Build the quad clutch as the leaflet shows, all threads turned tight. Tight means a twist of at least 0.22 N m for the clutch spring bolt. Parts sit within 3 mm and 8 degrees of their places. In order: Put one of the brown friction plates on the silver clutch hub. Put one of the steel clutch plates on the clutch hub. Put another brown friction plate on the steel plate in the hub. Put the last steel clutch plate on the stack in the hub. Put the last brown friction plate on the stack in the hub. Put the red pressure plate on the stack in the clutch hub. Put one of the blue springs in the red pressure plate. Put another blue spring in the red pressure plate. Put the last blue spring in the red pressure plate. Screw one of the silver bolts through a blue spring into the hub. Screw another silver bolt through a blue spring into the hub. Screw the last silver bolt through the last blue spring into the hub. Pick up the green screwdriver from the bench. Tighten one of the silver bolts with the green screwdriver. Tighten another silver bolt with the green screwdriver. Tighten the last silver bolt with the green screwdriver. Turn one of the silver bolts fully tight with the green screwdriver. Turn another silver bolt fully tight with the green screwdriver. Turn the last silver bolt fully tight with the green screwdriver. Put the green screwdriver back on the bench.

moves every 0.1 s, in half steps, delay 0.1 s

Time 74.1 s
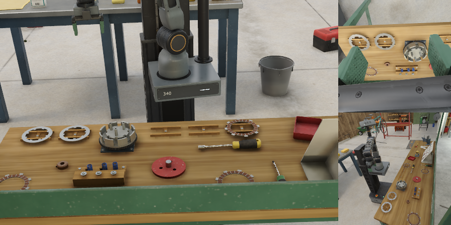C529 R412649680501600500599499515094e487596719

hold
B505500497
B516500488
B531499476
B545499465
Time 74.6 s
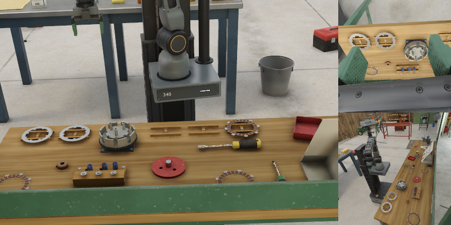C529 R411649677501600500599499511094e487596713

B554498460
R499500499 B557498458
B556498458
B548498465
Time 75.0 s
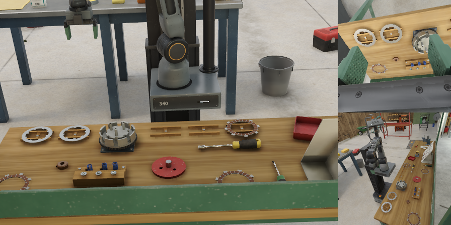C529 R406649663501600500600499499094e486596690

B537499473
B522499485
R503500503 B508500498
R501500501 B500500515
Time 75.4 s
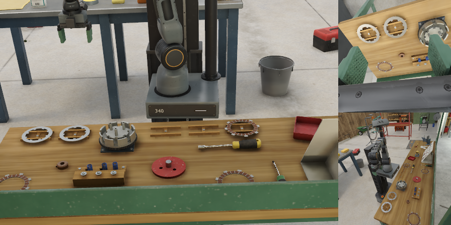C529 R403649657501600500600499494094e485596680

B499500535
R500500497 B500500551
B500500559
B500500560
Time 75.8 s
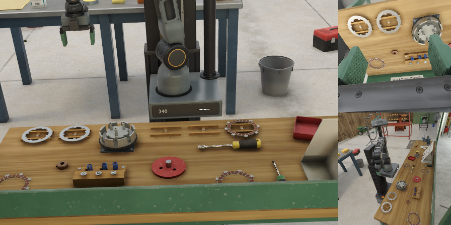C529 R410649645501600500600499507094e487596679

B500500551
B500500536
B500500517
hold
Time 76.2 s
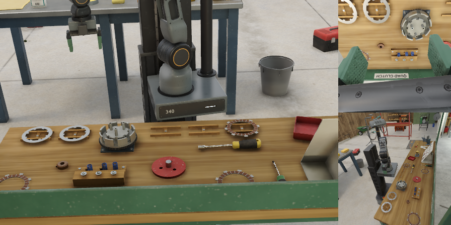C529 R416649636501600500598499519094e490596679

R499500501
hold
hold
hold
